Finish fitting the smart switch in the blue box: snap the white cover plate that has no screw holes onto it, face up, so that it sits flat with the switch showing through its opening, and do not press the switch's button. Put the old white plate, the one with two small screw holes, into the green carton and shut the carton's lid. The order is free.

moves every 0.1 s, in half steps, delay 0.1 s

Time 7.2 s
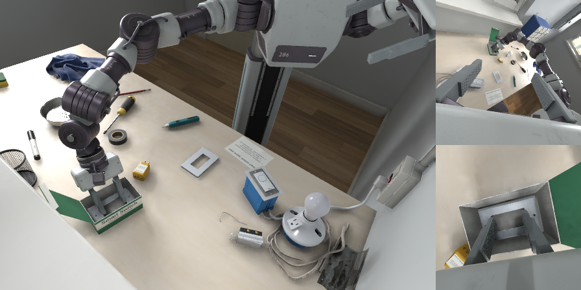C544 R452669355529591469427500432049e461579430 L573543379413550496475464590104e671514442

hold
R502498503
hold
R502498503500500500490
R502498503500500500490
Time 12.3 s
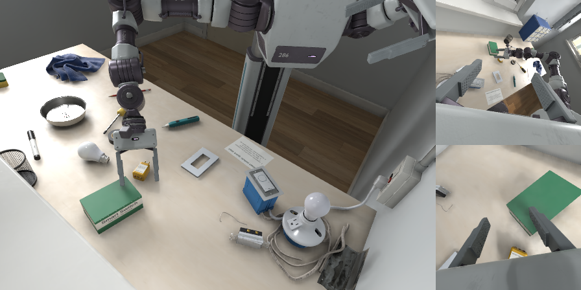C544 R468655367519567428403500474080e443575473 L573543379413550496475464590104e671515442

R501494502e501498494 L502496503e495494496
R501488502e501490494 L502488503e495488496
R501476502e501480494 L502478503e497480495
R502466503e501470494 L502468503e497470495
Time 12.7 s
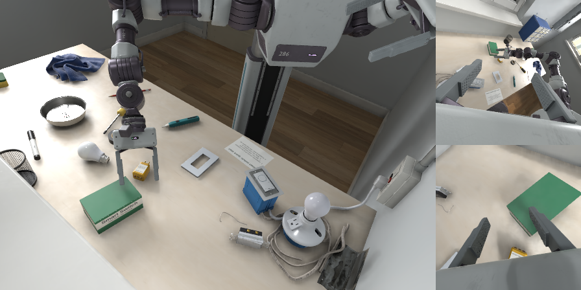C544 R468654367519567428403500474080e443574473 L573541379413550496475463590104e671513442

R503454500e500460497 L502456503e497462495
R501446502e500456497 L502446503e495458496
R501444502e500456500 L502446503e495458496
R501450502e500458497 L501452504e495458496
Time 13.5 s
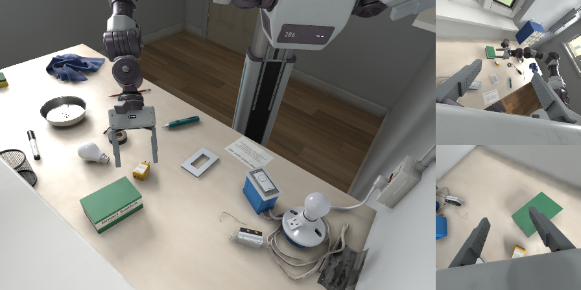C544 R468633367519567428403500474080e443555474 L573521379413550496475464590104e671494442

R502454503e499456496 L503454505e498458497
R501456502e501458494 L503458505e498460497
R501456502e501458494 L502458503e497460495
R501456502e501458494 L501458502e497460495
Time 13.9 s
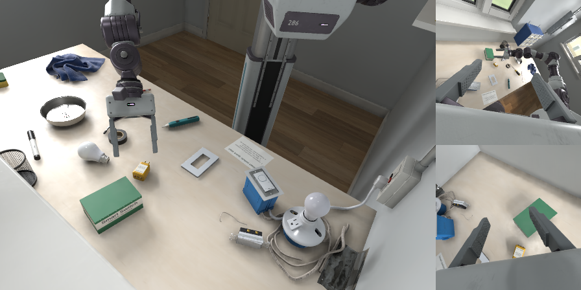C544 R468625367519567428403500474080e443548474 L573513379413550496475464590104e671487442

R501454502e499456496 L502454503e495458496
R501454502e499458496 L502454503e495460496
R502458503e501460494 L502458503e497462495
R502456503e501460494 L502458503e497462495
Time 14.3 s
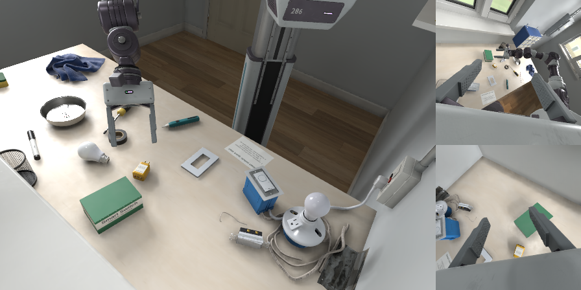C544 R468616367519567428403500474080e443539474 L573504379413550496475464590104e671478442

R502458503e501460494 L502460503e497462495
R502458503e501460494 L502458503e497462495
R503460500e501460492 L502462503e498462494
R501470502e502462489 L502470503e498464494
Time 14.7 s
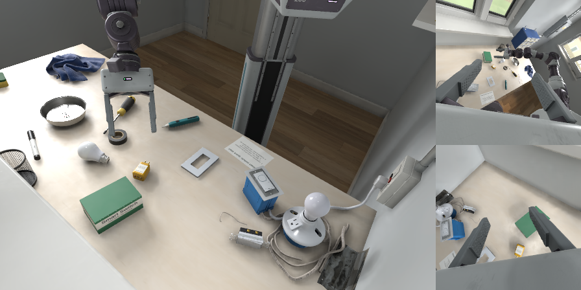C544 R468608367519567428403500474080e443530474 L573496379413550496475464590104e671469442

R501482502e500476490 L503484505e498478494
hold
hold
hold
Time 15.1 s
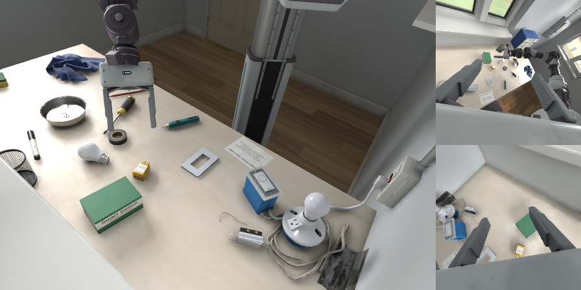C544 R468605367519567428403500474080e443525473 L573493379413550496475464590104e671464442

L502496503
hold
R510506510502506499510
R530534528503518498500
R548558544506530498521
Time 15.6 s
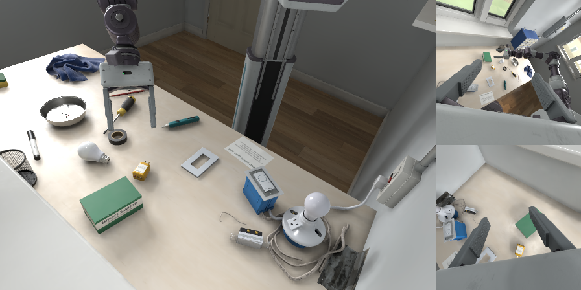C544 R468606368518567428403500475080e443525473 L573493379413550496475464590104e671464442

R556566551509534499500
R554566552509536499510
R554566552509536499500
R554566552509534499500
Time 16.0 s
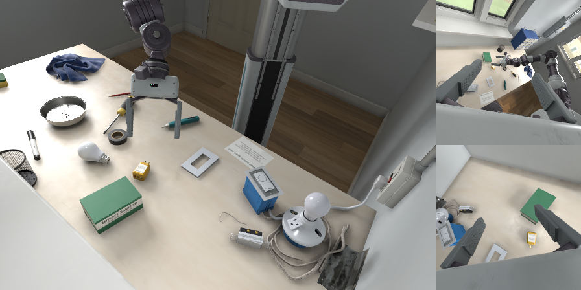C544 R478619377502571430400502499104e444527466 L573493379413550496475464590104e671464442

R553568553509534499500
R554568555509534499500
R555566554509534499500
R550562550509532499500
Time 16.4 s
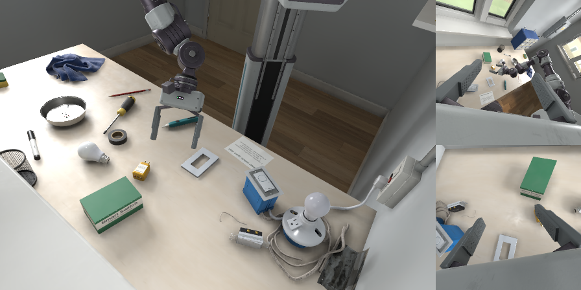C544 R489634388486576436403503524104e450536451 L573493379413550496475464590104e671464442

R542550542507526500500
R533538533504520499500e532552472
R529534531504518499500e525564497
R526534533504518499500e523578515
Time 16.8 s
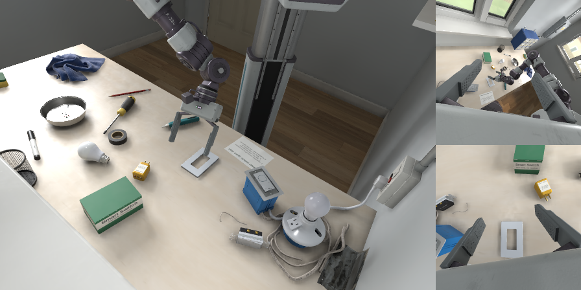C544 R499645396475579444410502543104e458547439 L573493379413550496475463590104e671464442

R522530528504516499500e525588531
R521530527504514499500e528598546
R520528525504514499500e533602560
R520528525503516500500e536596568
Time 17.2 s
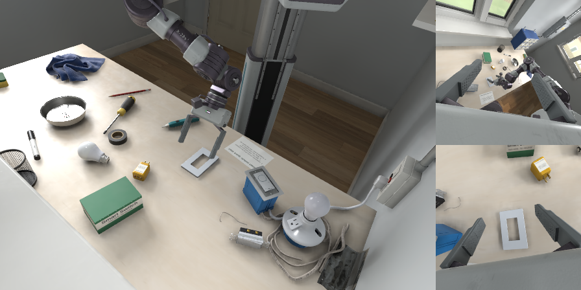C544 R504652402470581450415501553104e464565445 L573493379413550496475464590104e671464442

R514520520503512500500e528566554
Re513528522
R501498502
hold
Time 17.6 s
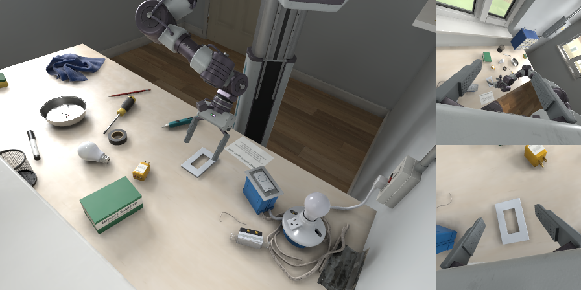C544 R507656406466582454420500559104e468578456 L573493380413550496475464590104e671464442

hold
R507516500500500500492
R506532501
R499540498498502501488
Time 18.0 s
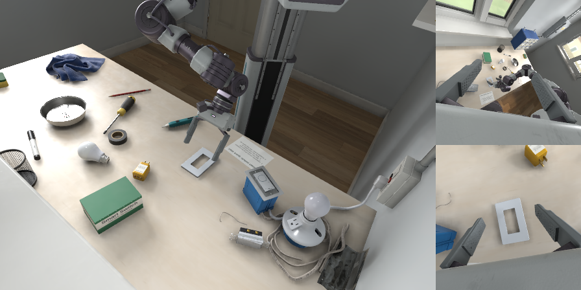C544 R507658406466582454420500559104e469577452 L573493379413550496475464590104e671464442

R497544500
R498546501501500502492
R500538503
R501528504
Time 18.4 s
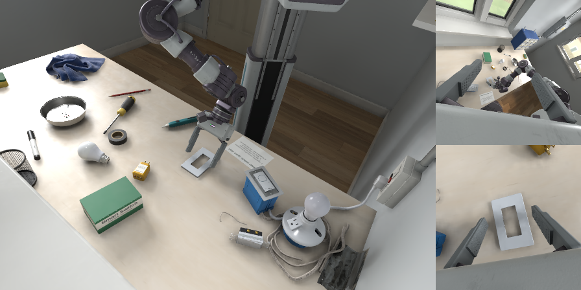C544 R507667405465581454420500560087e473571438 L573493379413550496475463590104e671464442

hold
hold
hold
R501502504500500500460
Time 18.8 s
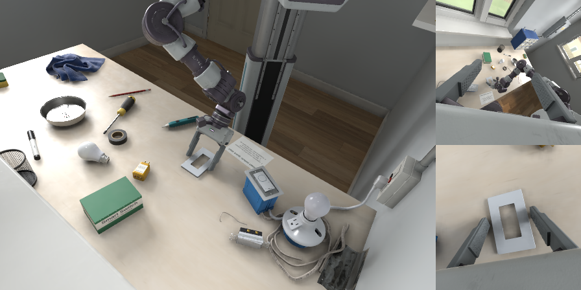C544 R507670405465581454420500560083e475571435 L573493379413550496475464590104e671464442

R501502504500500500460
R502502503502498499460
R501500502502498499460
R500498503500500500490
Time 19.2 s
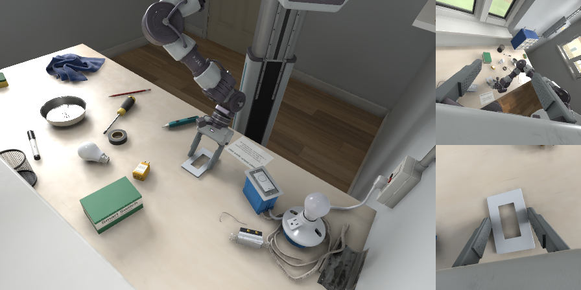C544 R507671405466582454420500560072e475571435 L573493379413550496475464590104e671464442

R500498503500500500490
R501498502500500500490
hold
R501492502
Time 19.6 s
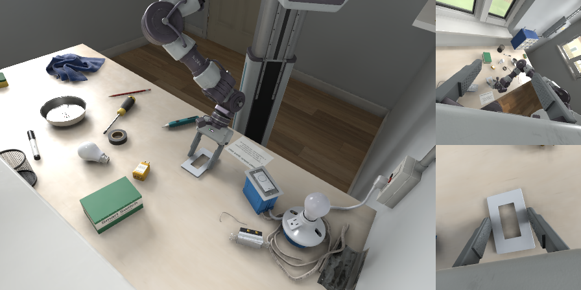C544 R507671405466582454420500560071e475570435 L573493379413550496475464590104e671464442

R502470503
R502452503
R500448503
R501452502
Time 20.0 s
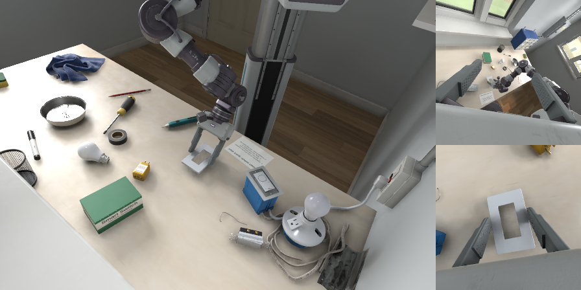C544 R507664405466582454420500560071e472571439 L573493379413550496475463590104e671464442

R498462501
R498480501
hold
hold
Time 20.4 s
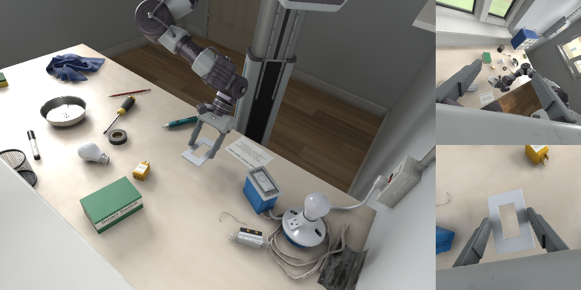C544 R507658405466582454420500560071e469576450 L573493379413550496475464590104e671464442

hold
R523474484500486500500
R545450466500470500500
R554440459498464501500
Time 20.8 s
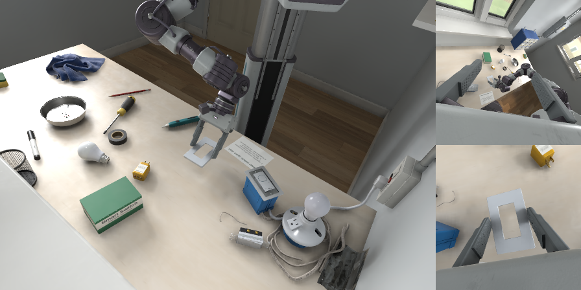C544 R510655402469582452416500554071e469576450 L573493379413550496475463590104e671464442

R557442460498464501500e519528513
R555446461498464501500e523530518
R555450461498464501500e521526509
R556456458498464501500e511500480
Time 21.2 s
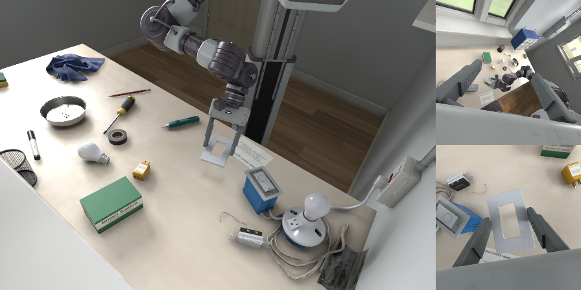C544 R521644394483581445404500530071e472581453 L573493379413550496475464590104e671464442

R555466461500464500500e497476461
R555472461500462500500e488464459
R557480462500462500500
R557486462499462498500
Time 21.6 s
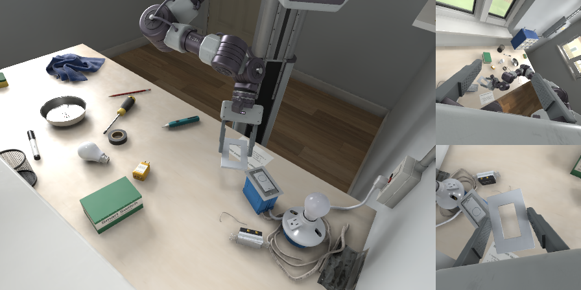C544 R534637384499581442400499500071e473578446 L573493379413550496475463590104e671464442

R556492465499464498500
R553496465499464498500
R555498463499464498500
R556500465500464500500
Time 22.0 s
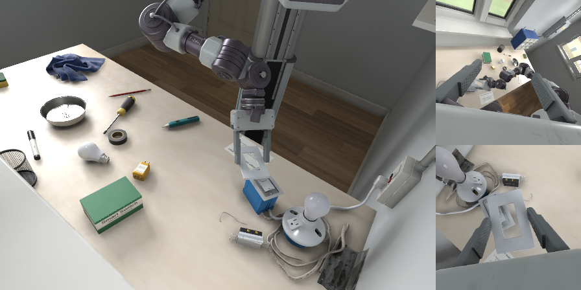C544 R544637377513581443403499476071e474576443 L573493379413550496475464590104e671464442

R553500467500466500500
R532500480500478500500
hold
R501498504
